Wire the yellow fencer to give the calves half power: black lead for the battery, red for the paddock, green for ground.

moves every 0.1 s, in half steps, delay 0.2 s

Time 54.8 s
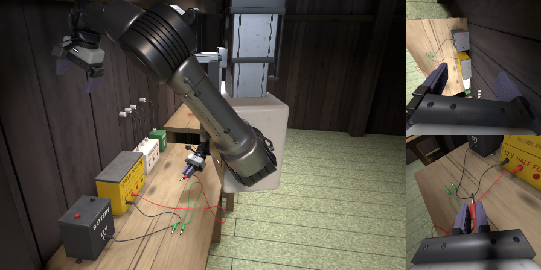C522 R479683561443549434425500566014e506583618 L415541444460591512416458533094e485510375

R450514630502538501500
R450518630500542500500
R450526630500544500500
R452532631502548501500
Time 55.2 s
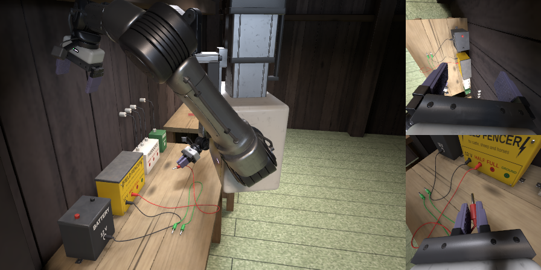C522 R469684588428549450442500582014e507580618 L415541444460591512416458533094e485510375

R454540628502550501500
R454546628500550500500
R455552626500552500500
R455554621501552498500
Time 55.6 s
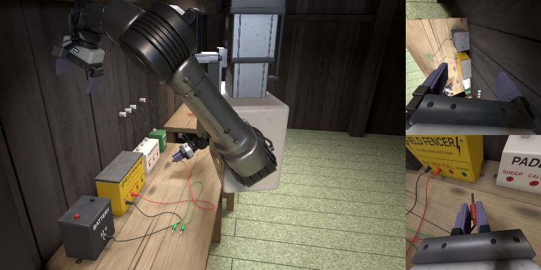C522 R459690615416548475471500596014e505587617 L415541444460591512416458533094e485510375

R453556609501548498500e472572484
R449554591500538500500
R446544555502524501500
R455532523
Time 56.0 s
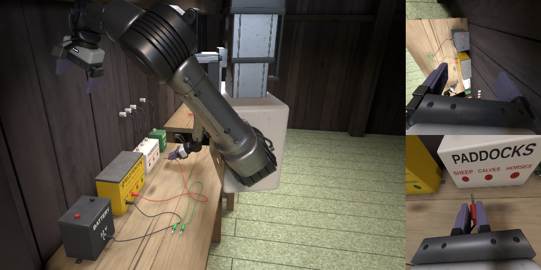C522 R450700640413548505505500600014e501600615 L415541444460591512416458533094e485510375

R468518505
R478508502
R488502500
R494502499
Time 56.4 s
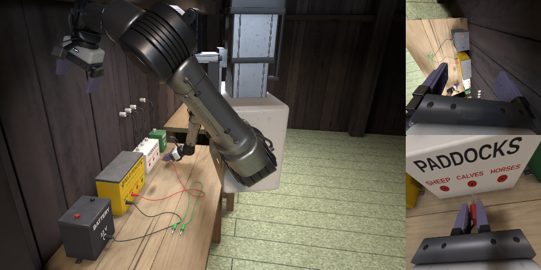C522 R440706648413548514516500599014e497610612 L415541444460591512416458533094e485510375

R496500500
hold
hold
hold
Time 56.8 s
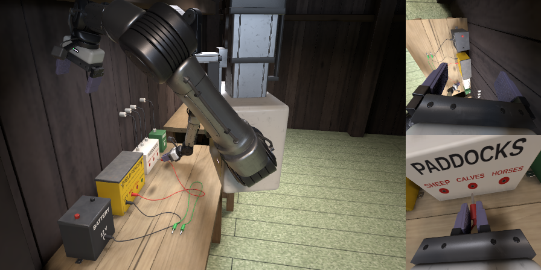C522 R438707648413548514516500599014e496611611 L415541444460591512416458533094e485510375

R491500504
R479502509
R473502508
R475500504
R477500503
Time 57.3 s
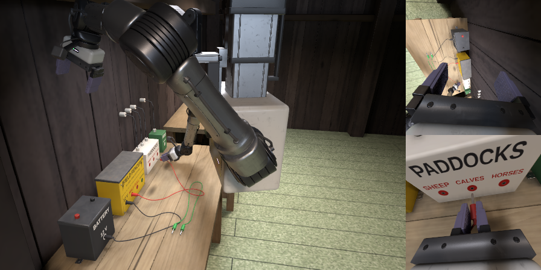C522 R436707649413548514516499599014e495612611 L415541444460591512416458533094e485510375

R480500503
R487500502
hold
hold
